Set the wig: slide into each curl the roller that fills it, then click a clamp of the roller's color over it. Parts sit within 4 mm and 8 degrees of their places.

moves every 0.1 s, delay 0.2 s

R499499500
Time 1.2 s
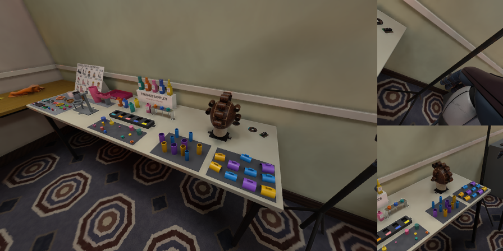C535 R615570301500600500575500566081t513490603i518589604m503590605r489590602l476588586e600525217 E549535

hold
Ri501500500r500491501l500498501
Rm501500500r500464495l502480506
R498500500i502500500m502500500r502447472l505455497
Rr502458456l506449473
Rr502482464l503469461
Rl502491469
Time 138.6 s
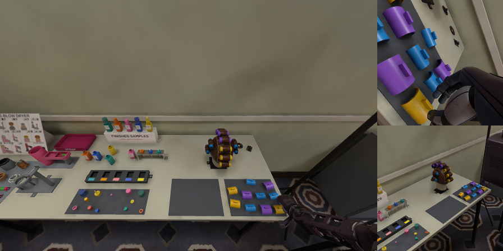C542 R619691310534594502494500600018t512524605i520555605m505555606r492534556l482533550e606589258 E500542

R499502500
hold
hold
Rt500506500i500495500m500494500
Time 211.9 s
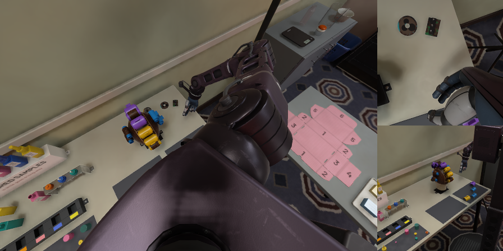C566 R498666344461558429515580558018t513524605i520555605m506555606r491534555l482533549e553572338 E449566

R524506505514487493500
R523506505514487493500
R523506505514488494500
R524505505514487494500
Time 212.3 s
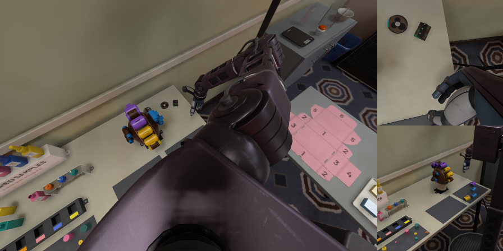C566 R508669347479575437509566575018t513524605i520555605m506555606r491534555l482533549e556569338 E449566

R524506505514487494500
R524506505514487494500
R521505504513489494500
R515503503509492496500
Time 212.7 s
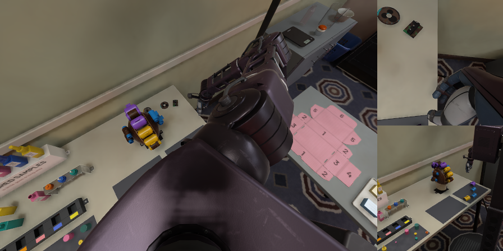C566 R519672350497587451499549587018t513524605i520555605m506555606r491534555l482533549e559568336 E449566

R509502502506494497500
R504501501
hold
hold
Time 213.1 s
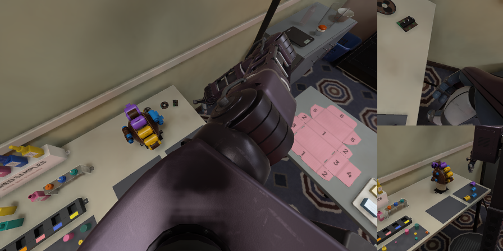C566 R525674351506592461492539592018t513524605i520555605m506555606r491534555l482533549e560567336 E449566

hold
B498503502
B494510507
B487521514
B480532522
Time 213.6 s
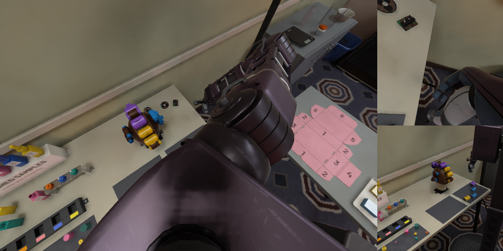C566 R525674351507592462491539592018t513524605i520555605m506555606r491534555l482533549e560567334 E449566

B473542528
B469548533
B466552536
B465554538
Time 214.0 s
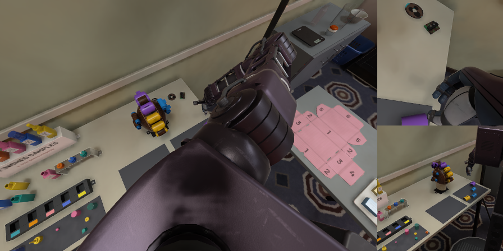C566 R525674351507592462491538592018t513524605i520555605m506555606r491534555l482533549e560567335 E449566

B465554537
B466551535
B470546532
B475539527
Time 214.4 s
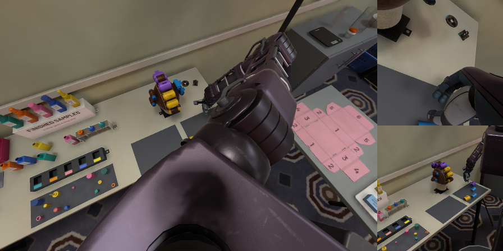C566 R526674352507592462491538592018t513524605i520555605m506555606r491534555l482533549e560567336 E449566

B481529520
B488518513
B495508506
hold
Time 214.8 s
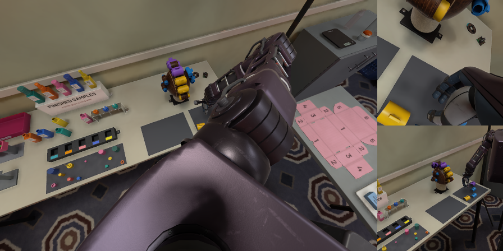C566 R526673352507592463491538592018t513524605i520555605m506555606r491534555l482533549e561568338 E449566

hold
hold
hold
hold
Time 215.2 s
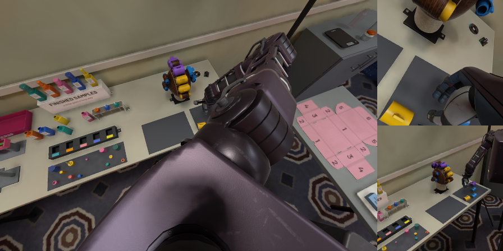C566 R526674351507592462491539592018t513524605i520555605m506555606r491534555l482533549e560567335 E449566

hold
hold
hold
R505500501503497499500
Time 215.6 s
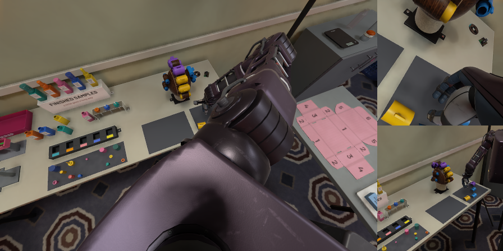C566 R525674351507592462491538592018t513524605i520555605m506555606r491534555l482533549e560567336 E449566

R511500502507494497500
R518501504510492495500
R523501507512491494500
R525501509512490494500
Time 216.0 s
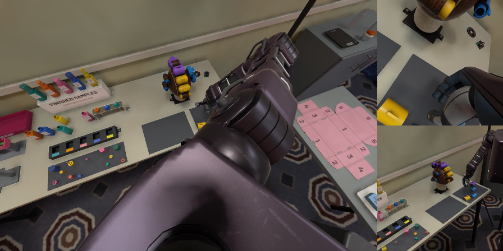C566 R530674353513595471486531594018t513524605i520555605m506555606r491534555l482533549e561567335 E449566

R525501509513489494500
R525502508513489494500
R525502507513489494500
R525504507513489495500
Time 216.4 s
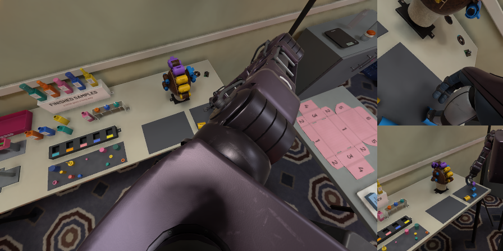C566 R540675357522597488475517595018t513524605i520555605m506555606r491534555l482533549e563567334 E449566

R524507507512489495500
R519512506509491496500
R513516504507494497500
R506515501
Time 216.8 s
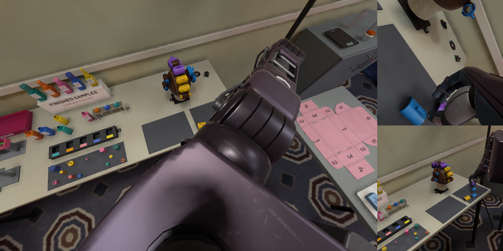C566 R550677361530595509461503592018t513524605i520555605m506555606r491534555l482533549e565569332 E449566

R501510500
hold
R499501500
R499500499
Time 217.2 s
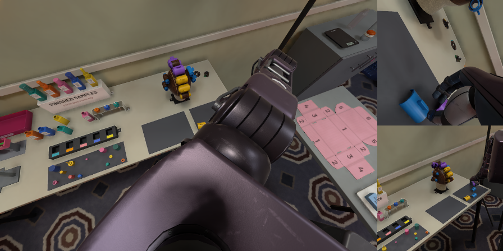C566 R553683362531594514458500591018t513524605i520555605m506555606r491534555l482533549e564575330 E449566

hold
R499501499
R499507499
R498513499500499500500
R498515499
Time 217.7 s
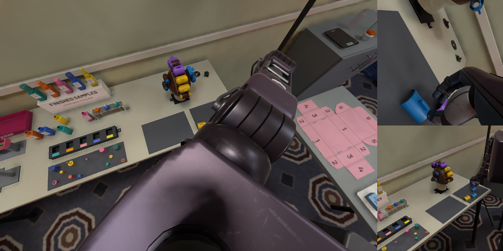C566 R553684362531594514458500591018t513524605i520555605m506555606r491534555l482533549e563577330 E449566

R499512499
R500507499
hold
hold
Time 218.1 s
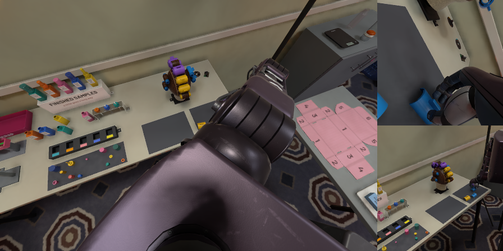C566 R553689361531594514457500590018t513524605i520555605m506555606r491534555l482533549e562581328 E449566

hold
Rt500505500i500495500m500494500
hold
Rt500505500i500494500m500494500
Rt500505500i500494500m500494500
Rt500505500i500494500m500494500
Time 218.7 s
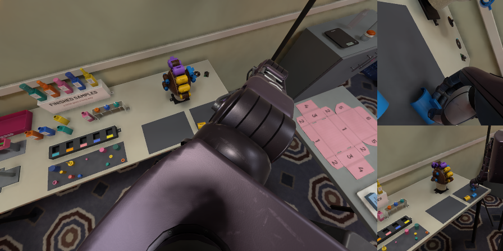C566 R553689361531594514457500590011t513527605i520551606m506551606r491534555l482533549e561582328 E449566

Rt500501499i500498499m500498499
Rt501509497i499495498m499497498r500500499
Rt502517493i498493496m499494495r500500497l500500498
Rt502521491i498490496m499491495
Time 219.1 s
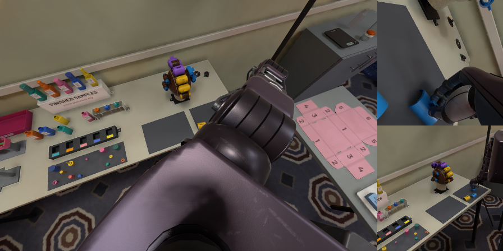C566 R553689362531594515457500591004t513529605i520547606m506545606r491534555l482533549e561582328 E449566

hold
R498495499i498489496r500500498l501500498
R496487499500499499500r500500498
R487480498498495497500m499490495r500500498l501501498
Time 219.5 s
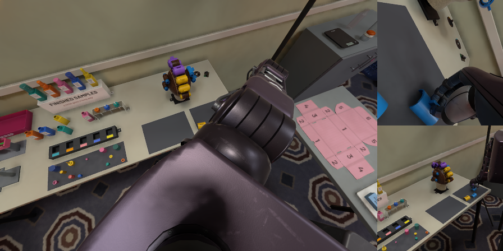C566 R553689362531594515457500591002t512532604i520547605m506546605r491533553l482533547e561582328 E449566

R472479495496490494500t503516494i498493497m499491496r500500498l500500498
R460480492494485492500t502513495i499494497m499493496r500500498l500500498
R456482490494484491500r500501498l500500498
R455483489494483491500r500501498
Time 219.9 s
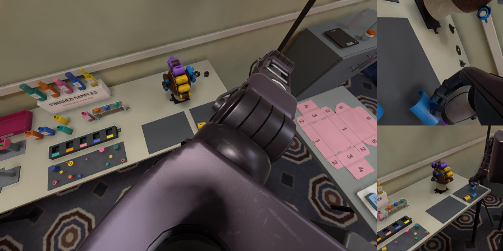C566 R545681360535593514449506586001t513532604i520546605m506546605r492533550l482534545e562574332 E449566

R455484488494483491500l500501499e488495509
R455484488494483491500i498494498r500501499
R454484488494483491500
R455484488494483491500r500501499
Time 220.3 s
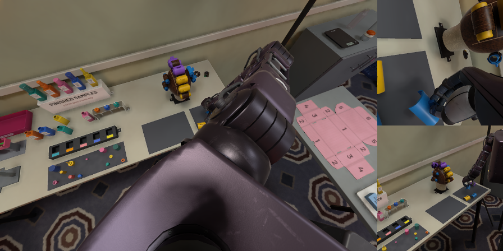C566 R529675356542590515434519572001t513532604i520546605m506546605r492534548l482534543e559572334 E449566

R454483488495483491500
R455482489495484490500
R454482491495484490500
R454481494496483490500
